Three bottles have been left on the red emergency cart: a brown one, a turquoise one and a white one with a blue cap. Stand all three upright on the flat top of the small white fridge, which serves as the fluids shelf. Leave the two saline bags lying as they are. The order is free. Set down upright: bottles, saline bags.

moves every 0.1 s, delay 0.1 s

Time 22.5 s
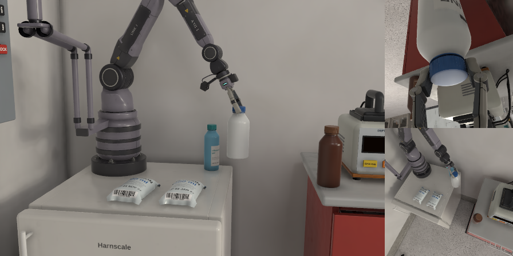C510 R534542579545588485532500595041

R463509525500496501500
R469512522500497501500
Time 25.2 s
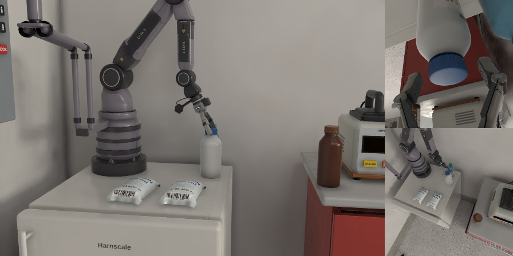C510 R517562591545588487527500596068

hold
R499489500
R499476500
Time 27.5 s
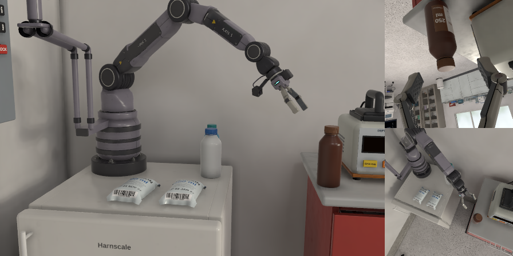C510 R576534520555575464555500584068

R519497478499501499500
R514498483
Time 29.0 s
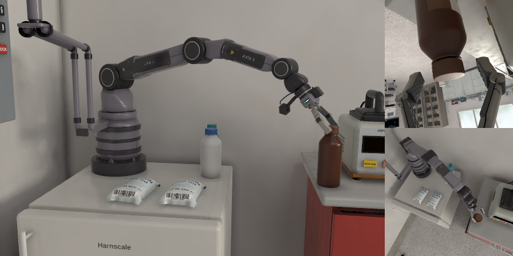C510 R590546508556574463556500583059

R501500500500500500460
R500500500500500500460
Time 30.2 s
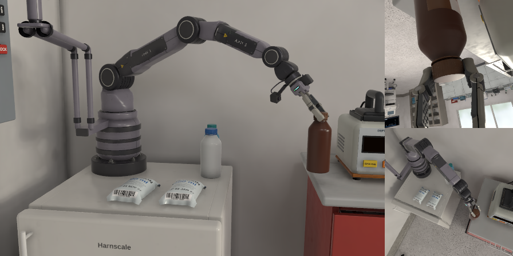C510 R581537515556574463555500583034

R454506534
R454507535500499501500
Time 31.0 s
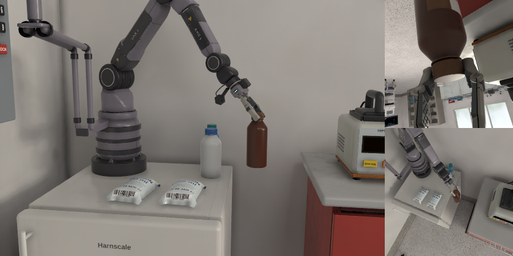C510 R543542543557574464553500585034

R466505526500485500500
R469505523500482500500
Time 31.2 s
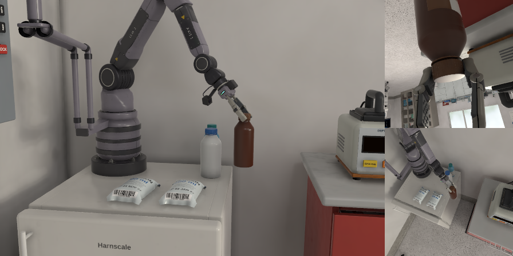C510 R535544549560574470545500590034

R471505523500480500500
R471505523500480500500
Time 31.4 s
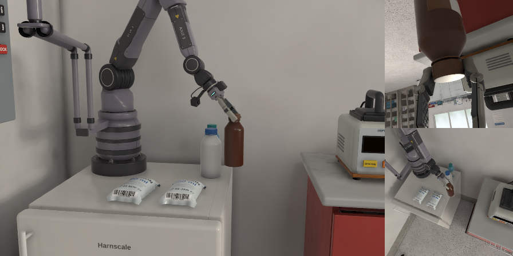C510 R529545554564574479532500595034

R470506523500480500500
R471508521500481500500
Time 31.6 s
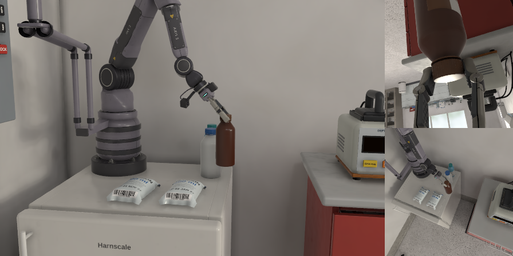C510 R523546559566574488518500598034

R475512519500481501500
R480515516500481501500
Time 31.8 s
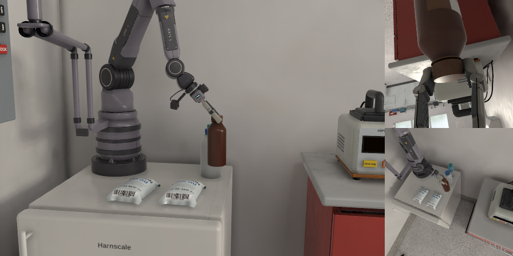C510 R517548564567574497504500600034

R485518511500484500500
R490520507500488500500
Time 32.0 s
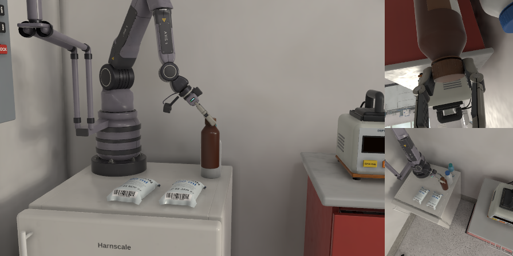C510 R513552567567574507490500600034

R494519504
R498515501
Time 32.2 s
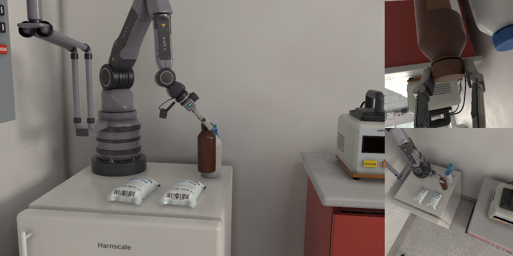C510 R511556568566574512483500598034

R499508500500500500500
hold
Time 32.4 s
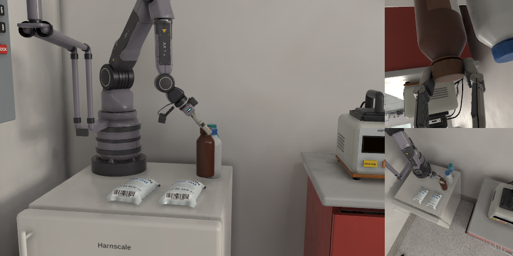C510 R511559568566574512483500598034

hold
R500504500
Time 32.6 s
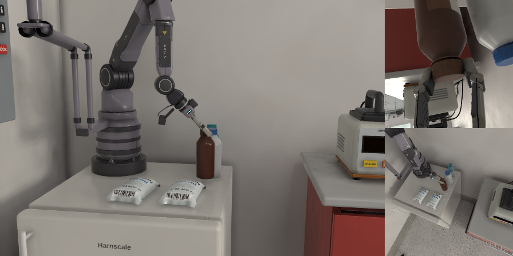C510 R511559568566574512482500598034

R500510500
R500512500
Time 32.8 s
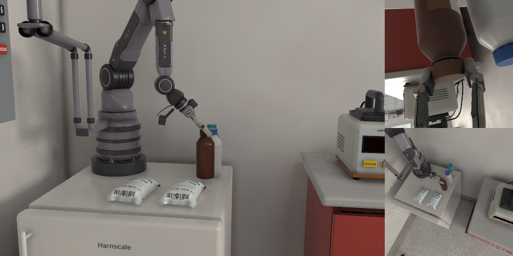C510 R511560568566574512482500598034

R500511500
R500508500
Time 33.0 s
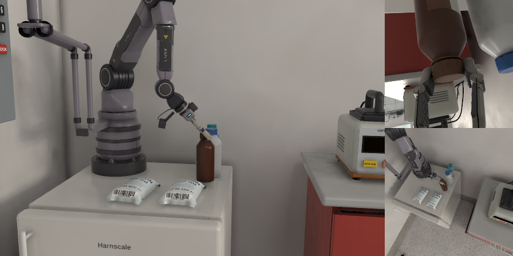C510 R511563568566574512482500598034

R500505500
R500502500
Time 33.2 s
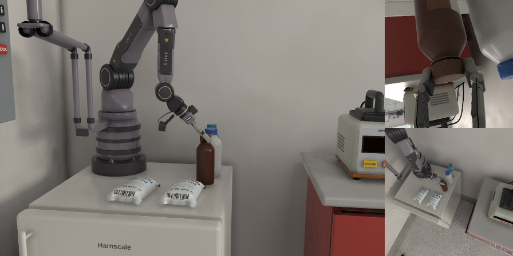C510 R511565568566574512483500598034

hold
hold
R500501500500500500534
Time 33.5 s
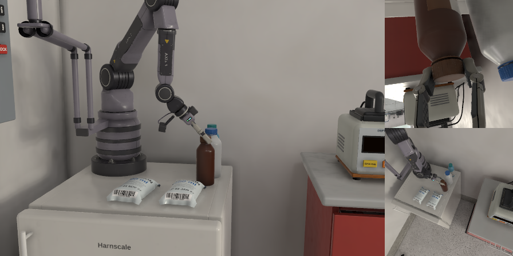C510 R511565568566574512482500598034

R500500500
hold
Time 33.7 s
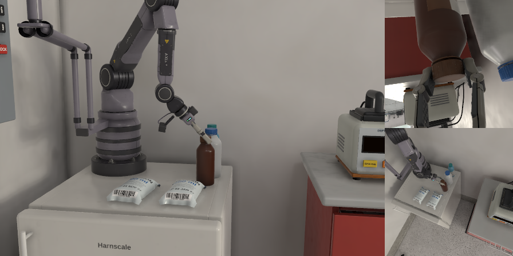C510 R511565568566574512483500598040

R500498500500500500540
R499490500500500500540
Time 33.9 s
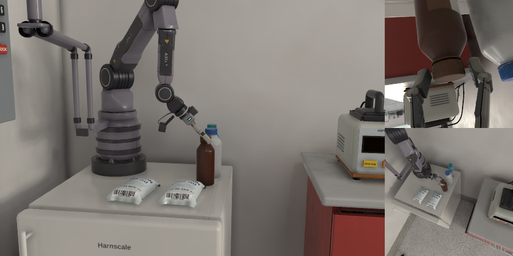C510 R511565568566574512483500598056

R498480499500500500536
R497469498
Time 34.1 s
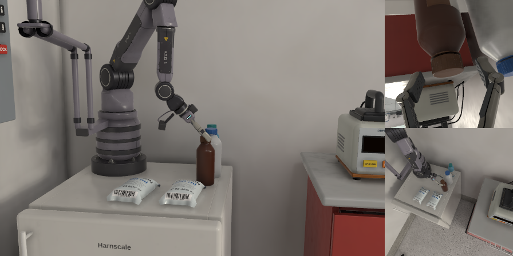C510 R511561568566574512483500598073

R497461498
R499458497
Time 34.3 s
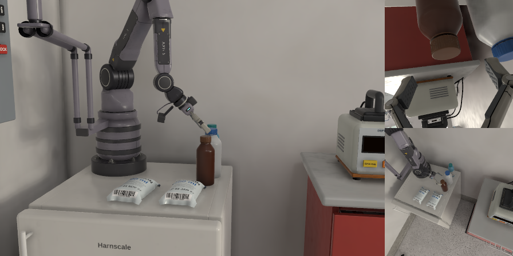C510 R510553568566574512483500598090

R503459496
R507465494
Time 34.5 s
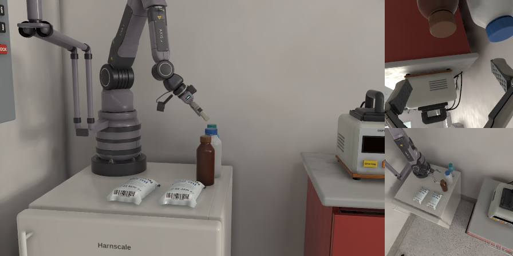C510 R510544567566574511483500598092

R509471493
R510478494
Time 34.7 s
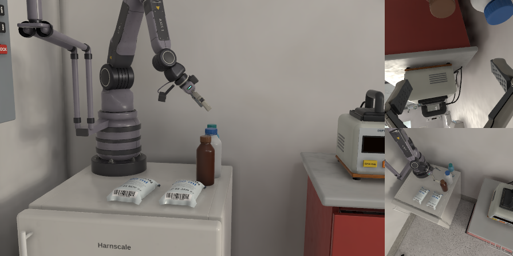C510 R512537565566574511483500598092

R509484495
R506492497
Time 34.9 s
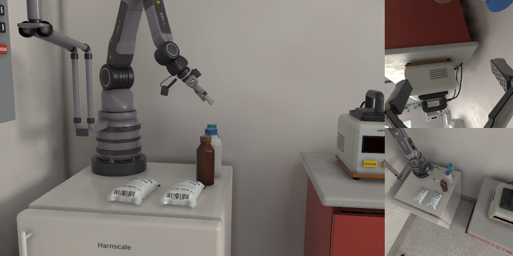C510 R514534564566574512482500598092

hold
hold
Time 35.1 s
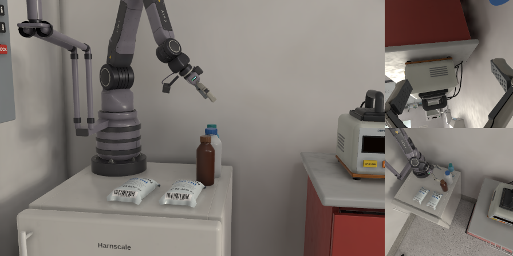C510 R515533564566574512483500598092

R500500500
hold
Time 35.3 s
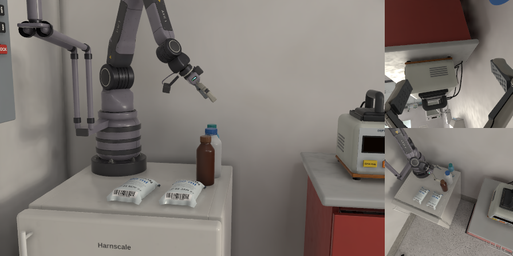C510 R515533564566574512483500598092

hold
hold
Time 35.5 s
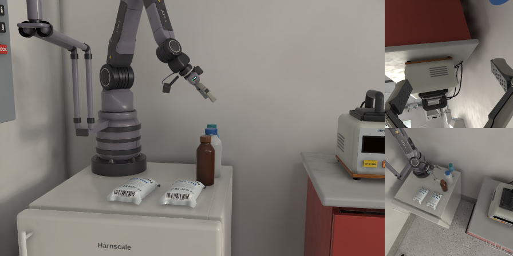C510 R515533564566574512483500598092

hold
hold
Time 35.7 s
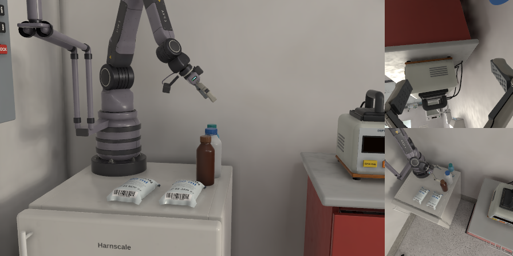C510 R515533564566574512483500598092

hold
hold
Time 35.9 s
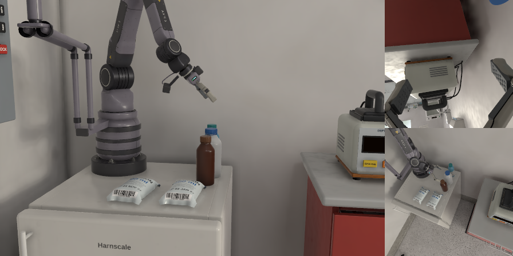C510 R515533564566574512483500598092

done
